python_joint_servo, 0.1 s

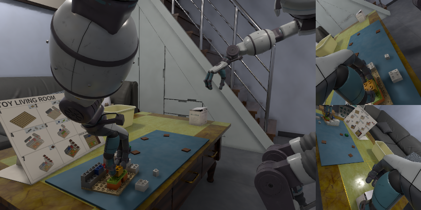R joints 80 97 -68 119 105 -34 -36, 543 -458 276, 0 0 -100, 70 71 0, 50, tips 22 23 153, 30 93 155, 6 93 154. L joints 102 78 -108 98 129 -34 -88, 546 438 76, 1 -2 -100, -29 96 -2, 27, tips 22 -35 153, 34 -83 155, 9 -83 155. Torso joints 289. Camera 105 865 369, 55 -82 -16, -83 -56 1
right.servo_j([1.403, 1.688, -1.185, 2.070, 1.841, -0.598, -0.629])
right.gripper.move(0.050)
right.move_thumb(0.022, 0.023, 0.153)
right.move_index(0.030, 0.093, 0.155)
right.move_middle(0.006, 0.093, 0.154)
left.servo_j([1.779, 1.366, -1.878, 1.719, 2.258, -0.599, -1.529])
left.gripper.move(0.027)
left.move_thumb(0.022, -0.035, 0.153)
left.move_index(0.034, -0.083, 0.155)
left.move_middle(0.009, -0.083, 0.155)
torso.move(0.289)

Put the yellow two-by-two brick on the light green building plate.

left.servo_j([1.773, 1.366, -1.874, 1.717, 2.271, -0.598, -1.543])
left.gripper.move(0.013)
left.move_thumb(0.022, -0.044, 0.151)
left.move_index(0.033, -0.079, 0.154)
left.move_middle(0.009, -0.078, 0.153)
